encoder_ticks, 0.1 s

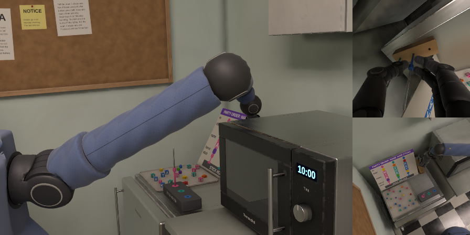R joints 24 123 -34 101 -62 17 18, 492 -900 112, 26 -17 -95, 24 96 -10, 11, tips 0 -18 176, 15 17 178, -15 16 178. Torso joints 481. Base. Camera -1040 -617 597, 98 2 -18, 1 -100 -5
2318,3442,1666,3200,1347,2243,2249,11,0,-18,176,15,17,178,-15,16,178,481,0,0,2048

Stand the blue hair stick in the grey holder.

2318,3442,1667,3200,1347,2243,2249,2,0,-13,176,15,12,178,-15,11,178,481,0,0,2048
